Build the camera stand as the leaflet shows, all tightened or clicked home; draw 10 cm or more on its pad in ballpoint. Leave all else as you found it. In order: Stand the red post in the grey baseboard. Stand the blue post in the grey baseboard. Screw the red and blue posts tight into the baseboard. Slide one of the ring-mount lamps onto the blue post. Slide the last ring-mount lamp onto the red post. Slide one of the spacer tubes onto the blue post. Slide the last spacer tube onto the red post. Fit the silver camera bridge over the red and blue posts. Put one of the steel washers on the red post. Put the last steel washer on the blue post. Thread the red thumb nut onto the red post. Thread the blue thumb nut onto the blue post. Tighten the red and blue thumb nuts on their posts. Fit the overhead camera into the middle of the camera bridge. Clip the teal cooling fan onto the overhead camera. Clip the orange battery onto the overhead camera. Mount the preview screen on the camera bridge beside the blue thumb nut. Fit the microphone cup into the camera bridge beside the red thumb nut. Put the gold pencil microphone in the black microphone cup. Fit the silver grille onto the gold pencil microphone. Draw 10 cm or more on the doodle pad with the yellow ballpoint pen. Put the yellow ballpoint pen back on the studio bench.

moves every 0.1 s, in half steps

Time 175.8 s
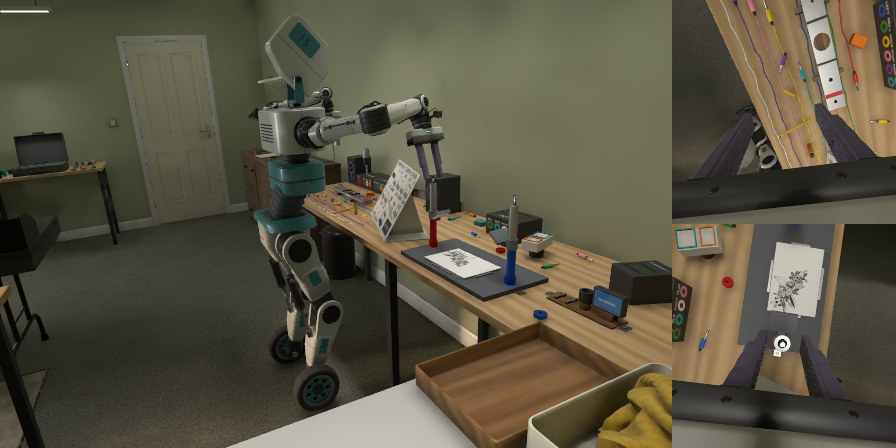C517 R580574627514594469408500460045e527519588 L487566828499600500597501523084e414517831

R480454524515500507500 L510526511501464498500
R469460539522500510500 L510524511501464498500
R462466551527500512500 L508524512500464500500
R459468552527500512500 L509526513500464500500
R462470549525500512500 L510526511500464500500
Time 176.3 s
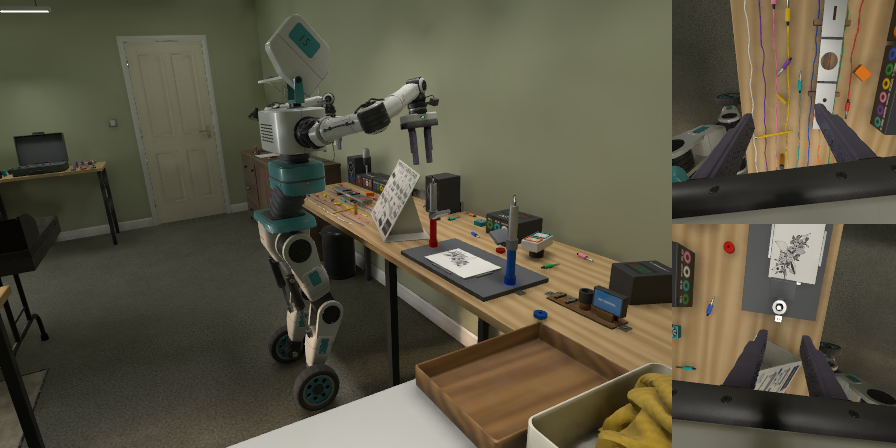C517 R572563638505599489408500460045e526518587 L489573832500600499583501555084e415518832

R472478538521500512500 L510524511500464500500
R480486524514502508500 L510524511500464500500e504496500
R490492513507502503500 L510524511503464499500
L510524511503464499500
L508524510500464500500
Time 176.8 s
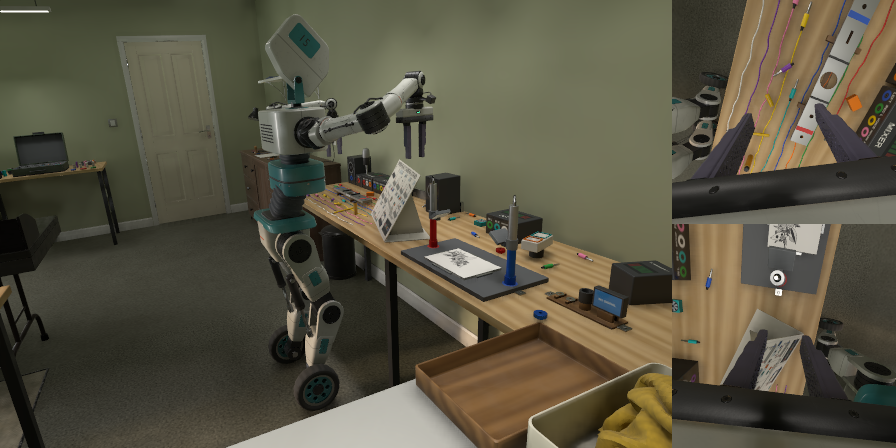C517 R567559644500600500408500461045e526518587 L492580835499600500559500581084e417518832

L509524513500464500500
L509524513500464500500
L510524511501464498500
L508526510501464498500
L508526510500466500500
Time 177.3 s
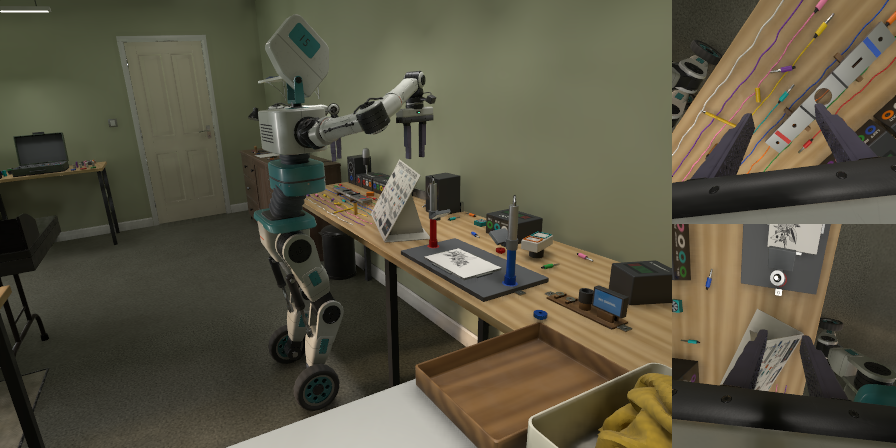C517 R567560644500600500408500461045e526518587 L494586838500600500531500595084e420519832

L509524513500464500500
L509524513500464500500e511494501
L508524510500464500500
L510524511501464498500
L510526511501464498500
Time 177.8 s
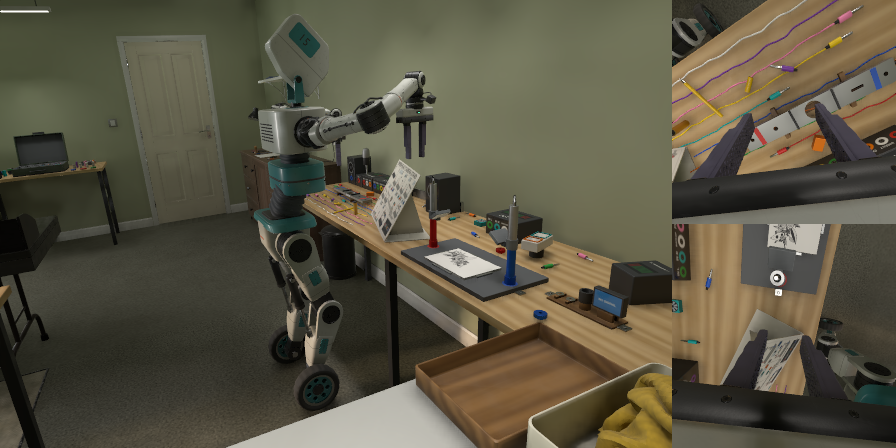C517 R567560644500600500408500461045e526517587 L497593841500600500494500600084e423519833

L510524511500464500500e510514502
L510524511500464500500
L509526513500464500500
L509524513503464499500
L510524511503464499500
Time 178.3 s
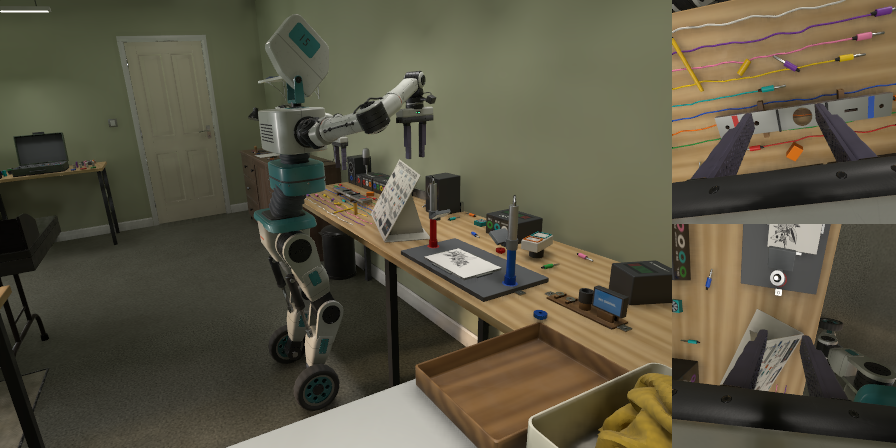C517 R567560644500600500408500461045e526518587 L500600844500600499463500593084e427521833

L510524511500464500500
L509526513500464500500
L508526512500464500500
L508524510501464498500
L510524511501464498500
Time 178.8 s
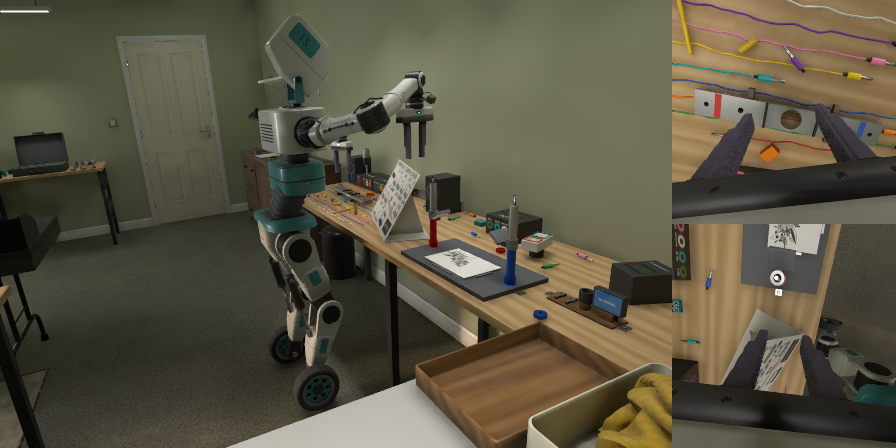C517 R567560644500600500408500461045e526518587 L502607847499600500433500574084e431523833

L509524513500464500500
L510524511500464500500
L510524511500464500500e521500498
L510524511500464500500
L510524511501464498500
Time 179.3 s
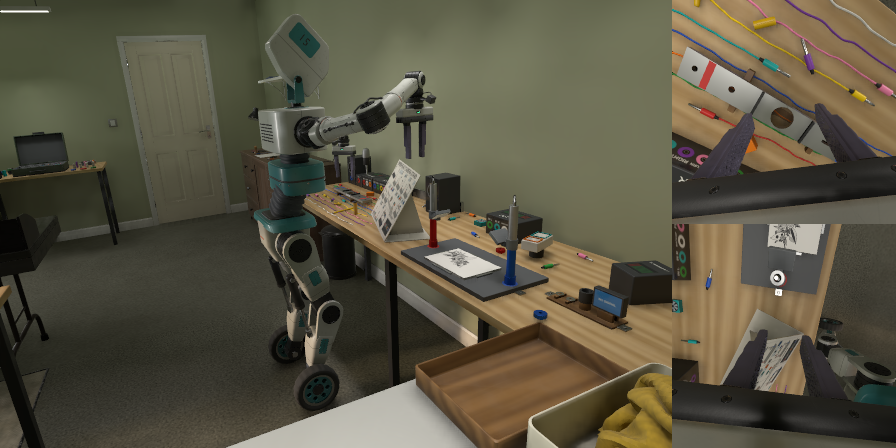C517 R567560644500600500408500461045e526517587 L505614851500600500410500544084e436524833

L508526510500464500500
L509524513500464500500
L509524513502464501500
L510524511503464499500
L510524511501464498500
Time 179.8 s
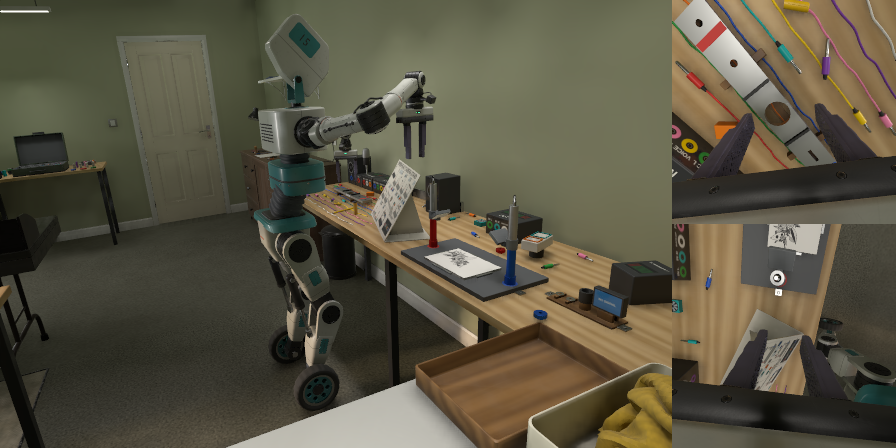C517 R567560644500600500408500461045e526517587 L508621854500600500401500510084e441526832

L509524513500464500500
L510526511500466500500
L510524511500464500500
L508524510500464500500
L508522510501468498500
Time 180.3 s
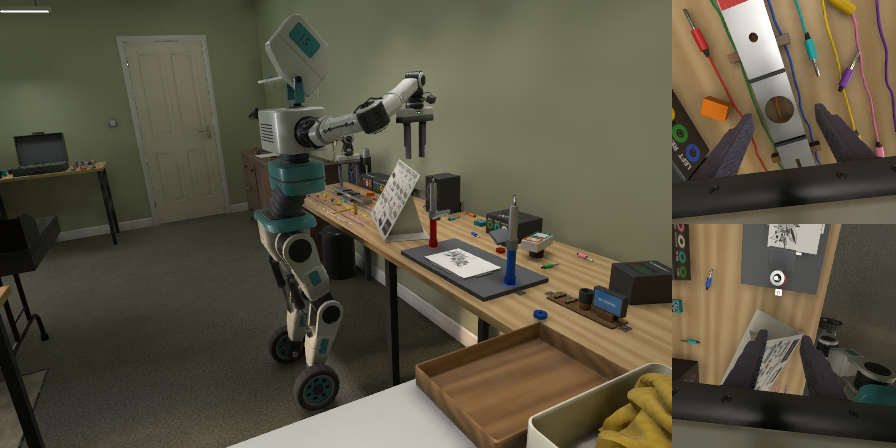C517 R567560644500600500408500461045e526517587 L510627857500600499402500479084e447530831

L507518508501476498500
L505512504500484500500
L503504503502492501500
hold
L500500500500500500500
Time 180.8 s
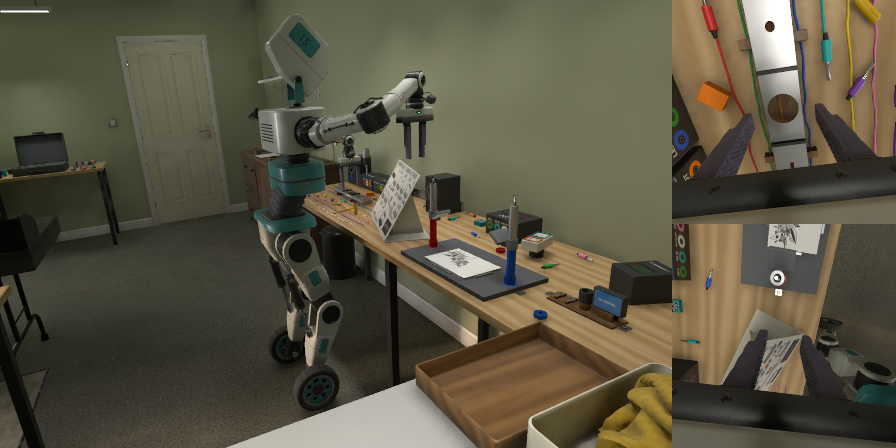C517 R567560644500600500408500461045e526517587 L512630859500600500407500463084e449532831

hold
hold
L500518500
L500536500
L500546500e516518494
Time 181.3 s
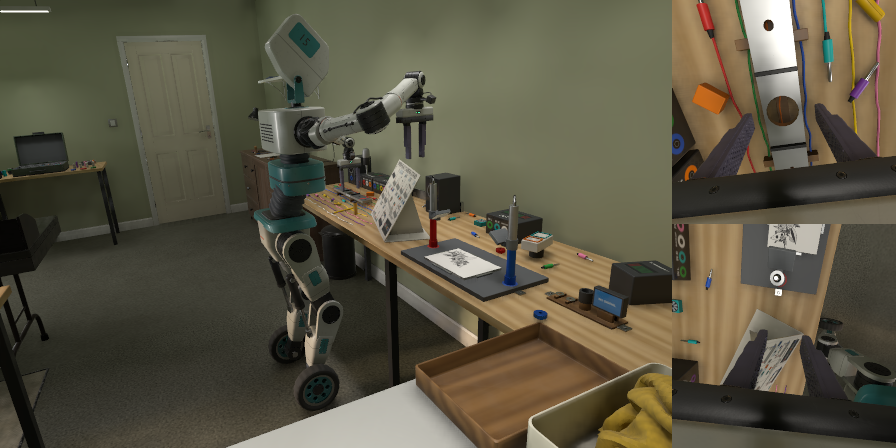C517 R567560644500600500408500461045e526517587 L512634859500600500407500463084e450534830

L502546501e523520493
L501538503
L500528500
L500514500
hold
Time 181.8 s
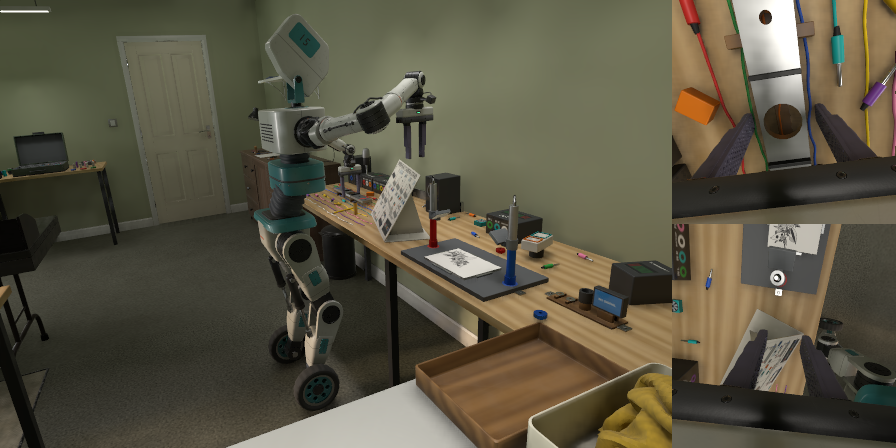C517 R567560644500600500408500461045e526517587 L512643859500600500407500463084e454538829

hold
L500500500500500500460
L500500500500500500460
L500500500500500500460
L500500500500500500460
L500500500500500500460
L500500500500500500490
L500500500500500500490
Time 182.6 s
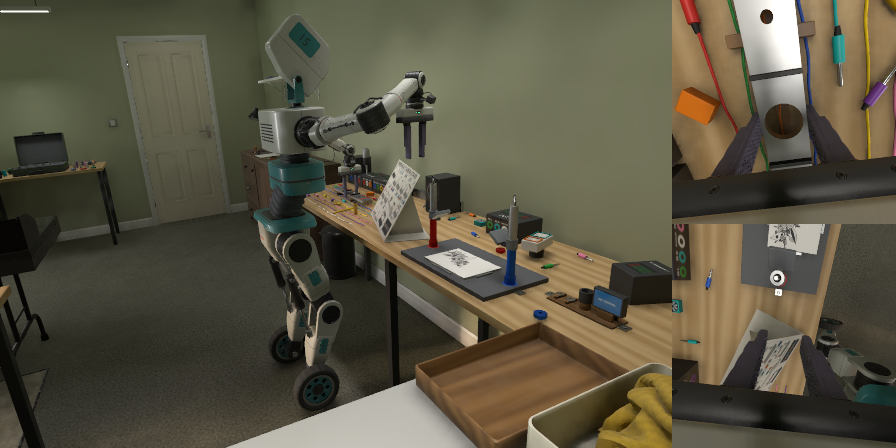C517 R567560644500600500408500461045e526517587 L512643859500600500407500463058e454538829

L500500500500500500490
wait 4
L500480500
L500460500
L502440495500502500500
L501430483500508500500
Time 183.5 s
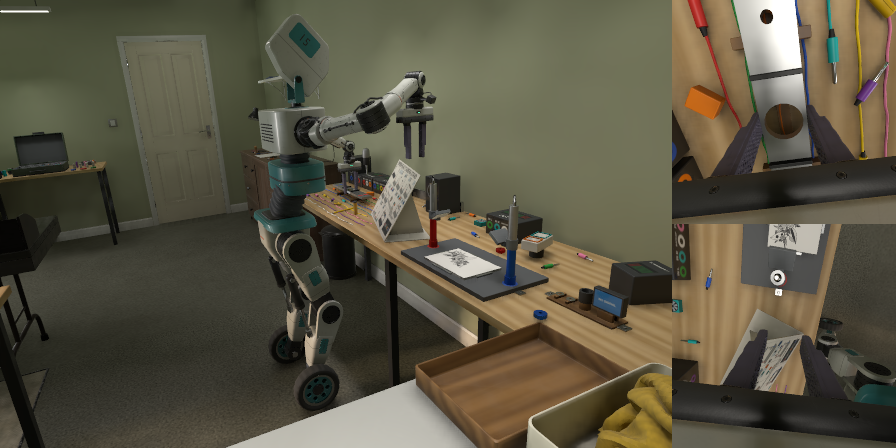C517 R567560644500600500408500461045e526517587 L512638859500600500407500463058e451534830

L504424467500518500500e465468510
L505420450498526499500
L505418441498532499500
L506416439499532502500
L507418437499532502500
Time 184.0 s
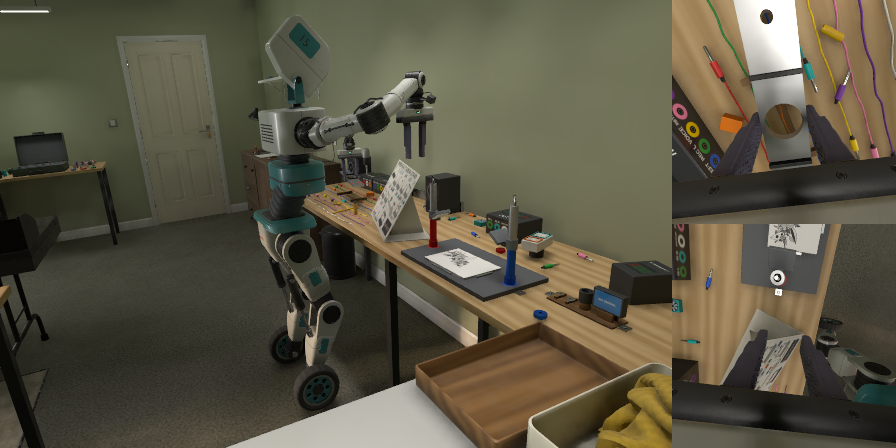C517 R567559644500600500408500461045e526518587 L513618847500600501401500485058e443524832

L507420437497532501500
L506420439498532499500
L507418437498532499500
L507418437499532502500
L507418437499532502500e506464492
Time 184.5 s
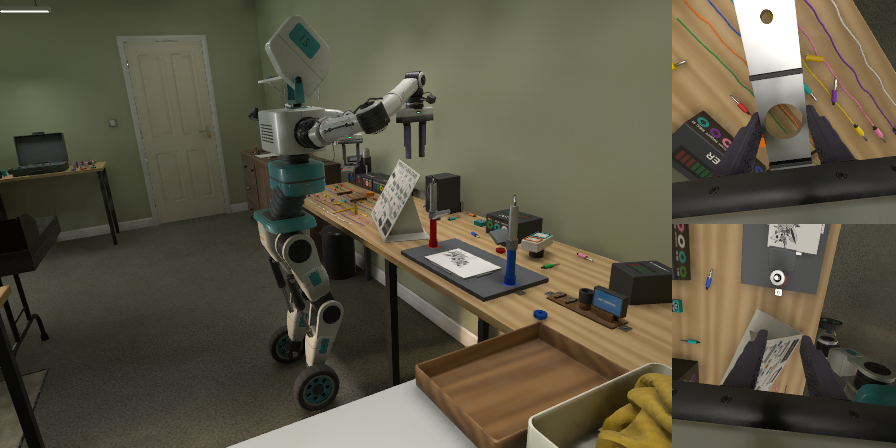C517 R567560644500600500408500461045e526518587 L514594829500600500402500519058e440517831

L507418437500532500500e506464492
L506418439500532500500e509466491
L506420439498532499500e514468489
L508420440498532499500e515468487
L507424442500530500500e517458481
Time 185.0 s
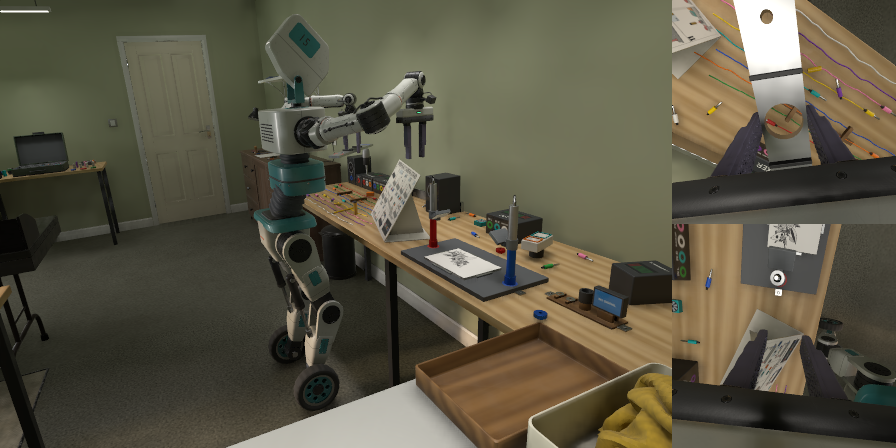C517 R567560644500600500408500461045e526518587 L516572812500600500412500548058e443508829

L505428445500528500500e517460481
L503444460500522500500e516472485
L502462472500514500500e511482490
L501480487500506500500e505490494
hold
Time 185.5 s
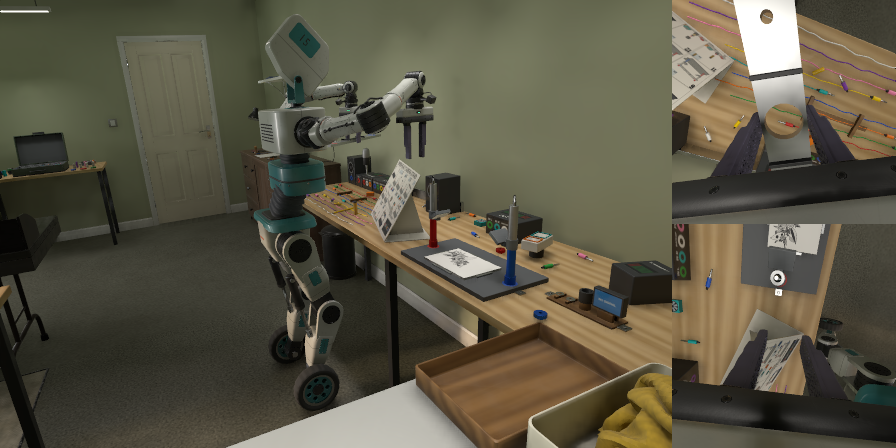C517 R567560644500600500408500461045e526518587 L517560802500600500423500563058e446501825

hold
hold
B500500499
B499500494
B497500487
L499496497 B495500479
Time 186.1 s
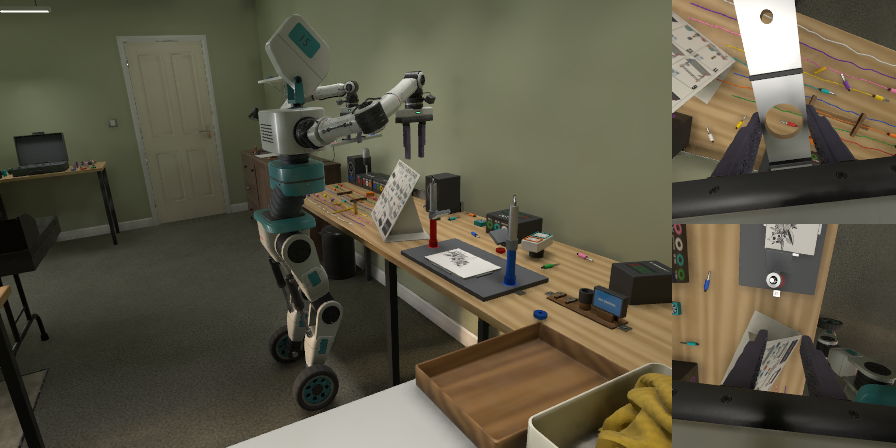C517 R566560641500600500407500463045e523518585 L519560801500600500424500565058e448501825

R499500497 B493500472
R499500497 L502496496 B492500466
R499500497 B490500460
R499500497 B489501454
B488501448
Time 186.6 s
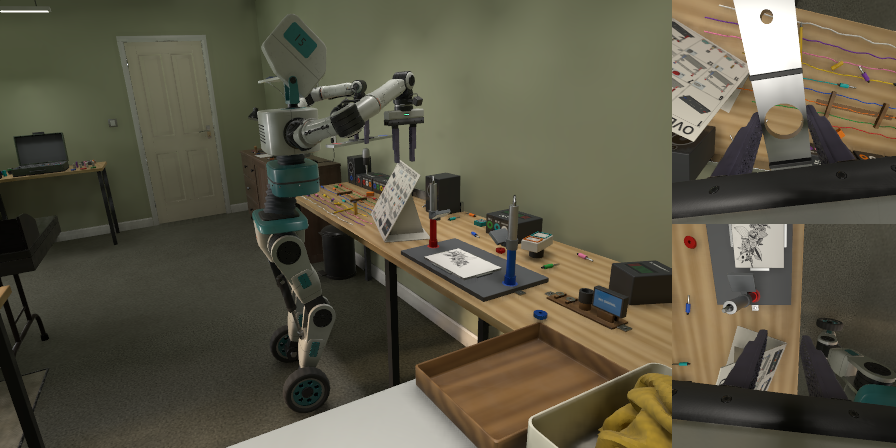C517 R553560623500600500403500476045e502518573 L528560787500600500433500574058e462501821

B487501443
B485501438
R498500498 B484501433
L498494498 B483501429
B483501426
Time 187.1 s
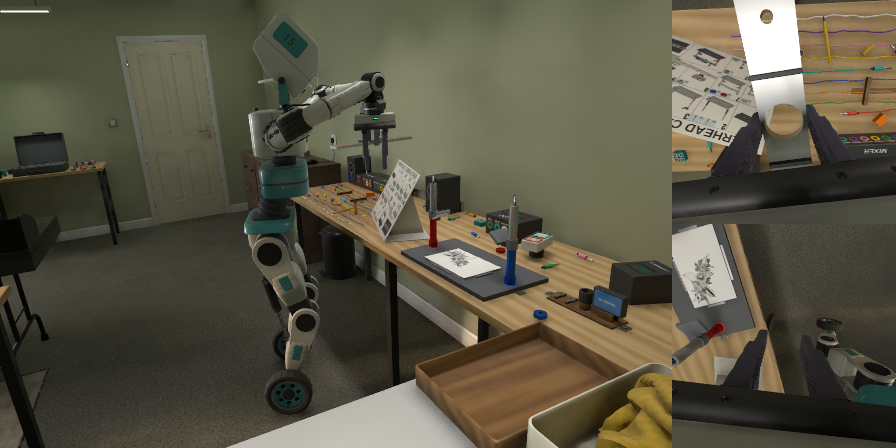C517 R523560595500600500400500500045e462518559 L539560761500600500453500588058e483501810

B482501423
B482501420
B481502419
R498500500 B480502418
B480501417
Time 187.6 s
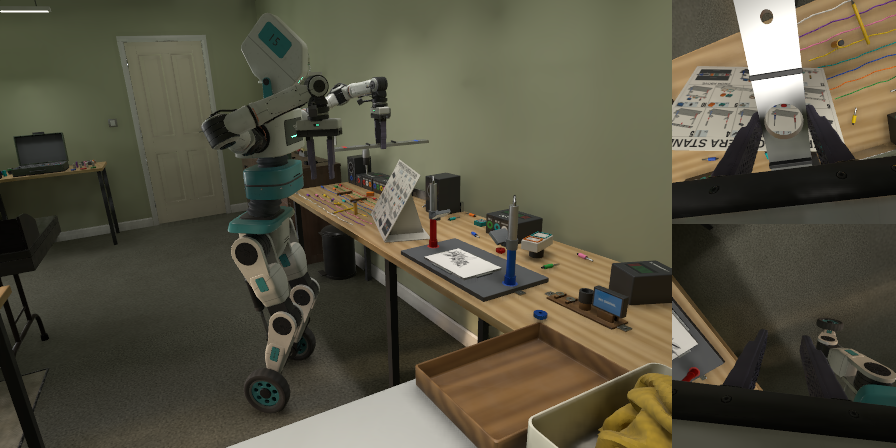C517 R484560574500600500404500527045e410518557 L545560729500600501479499598058e506501789

B481501416
B481502417
B481502419
B481501421
B482501423
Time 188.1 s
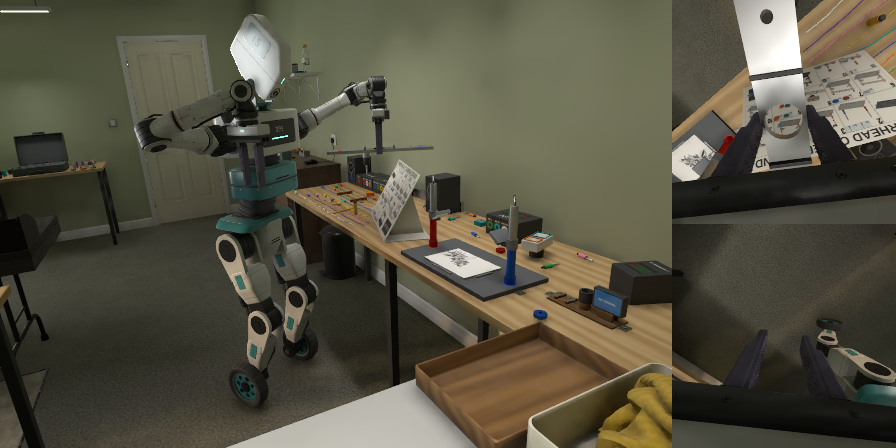C517 R428560564500600500419500558045e358518570 L538560689500600500514500599058e521501761

B483501425
B484501429
B484501433
B485501438
B486501442
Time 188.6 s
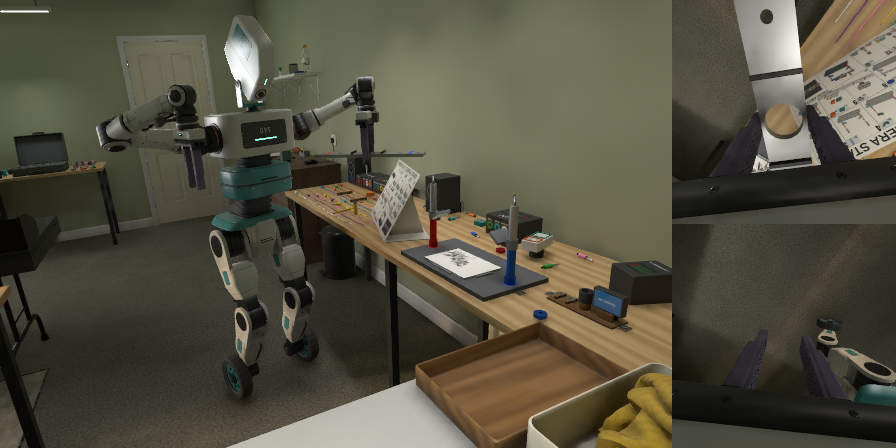C517 R385560570500600500437500578045e319518594 L524560661500600501539499592058e527501735

B488501448
L502498501 B489500453
R503500500 B491500459
B492500466
B493500473
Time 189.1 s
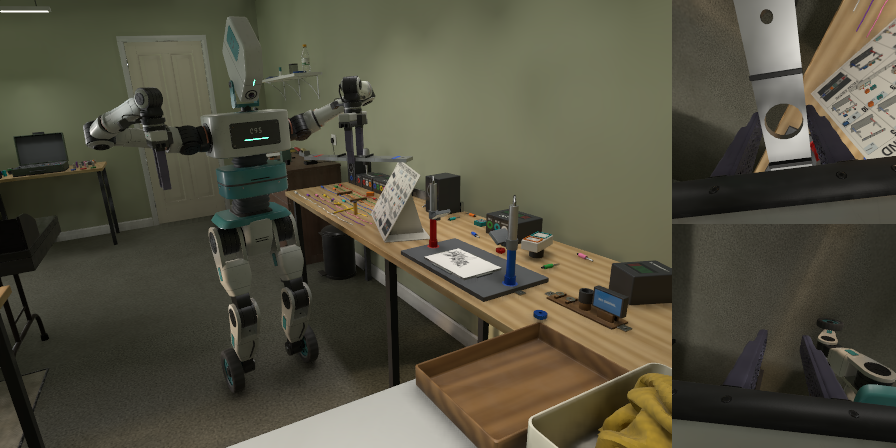C517 R359560579500600500451500587045e298518615 L512560645500600500555500584058e527501718

L501496503 B495500479
B497500486
R503500499 B499500493
B502500498
R500500500 B507500500
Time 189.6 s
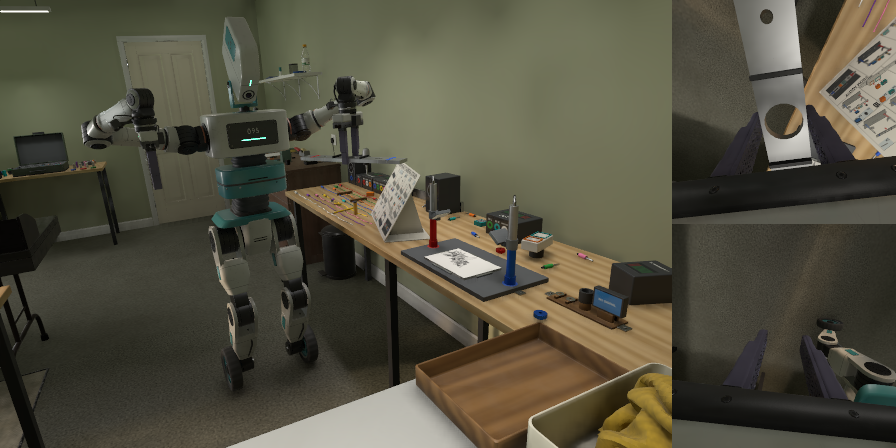C517 R353560582500600500456500590045e294518620 L508560642500600500559500581058e527501713

B515500500
B523500500
B530500500
B536500500
B543500499
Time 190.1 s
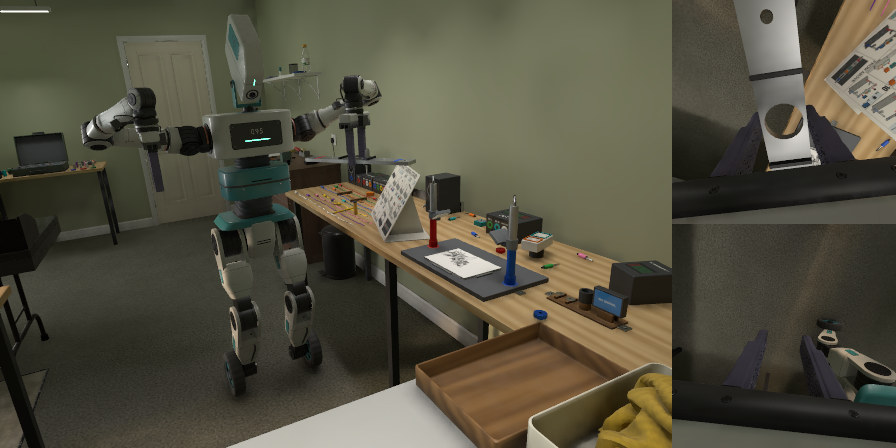C517 R358560572500600500456500590045e300518608 L513560632500600500558500581058e533501702

B549500499
L501498498 B554500499
B558500499
B562500499
B565500500
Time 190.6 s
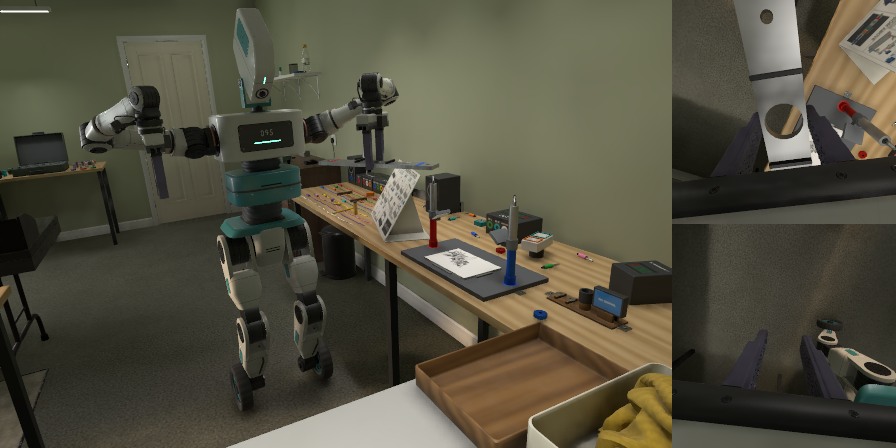C517 R373560544500600500456500590045e314518582 L528560602500600500559500581058e547501674

B568500500
B570500499
B571500499
B571500499
B570500499
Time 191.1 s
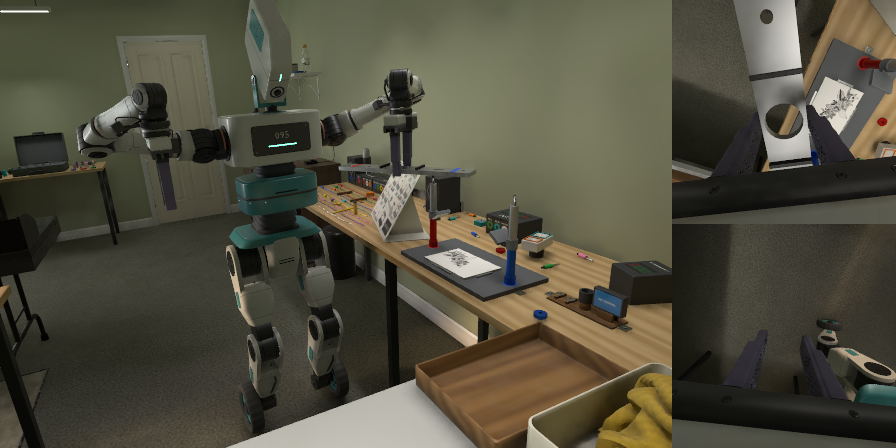C517 R389560513500600500456500590045e331518548 L544560571500600500559500581058e565501640

B568500499
B566500499
B563500500
B560500500
B555500499
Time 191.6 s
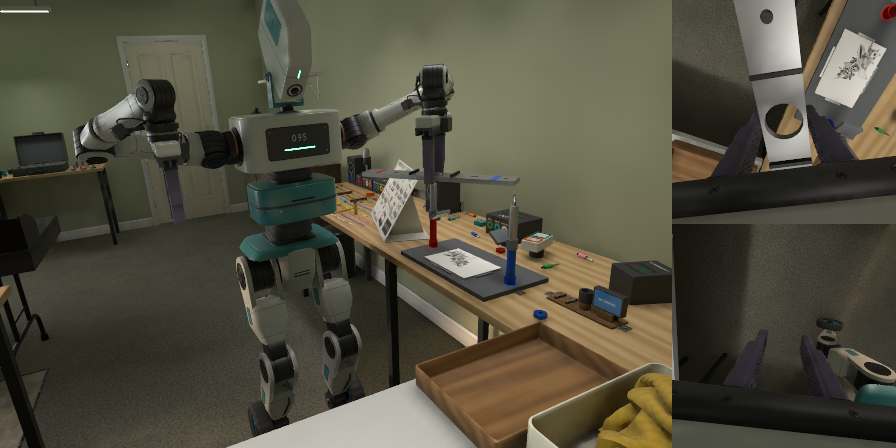C517 R407560477500600500456500590045e348518516 L563560536500600500559500581058e582501608

B550500499
B545500500
B539500500
B532500499
B525500499
